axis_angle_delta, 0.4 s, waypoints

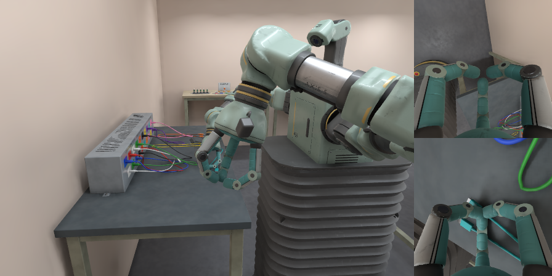R 416 -251 3, 17 46 -87, -30 -82 -49, 0, tips 0 -6 131, 7 3 131, -7 2 131. L 420 409 269, 35 13 -93, 87 32 38, 12, tips 0 14 132, 12 -7 132, -12 -7 133. Base. Camera 459 829 487, -4 -95 -30, -100 4 -2

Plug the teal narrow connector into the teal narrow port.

right position: 0.0 0.1 0.8; rotation: 0.96 -0.23 0.12 0.1; gripper: 1.6; thumb: 0.0 1.6 -1.4; index: -2.2 -1.1 -2.3; middle: 2.4 -1.2 -2.4
left position: 0.0 0.0 0.0; gripper: 1.3; thumb: 0.0 0.0 0.0; index: 0.0 0.0 0.0; middle: 0.0 0.0 0.1
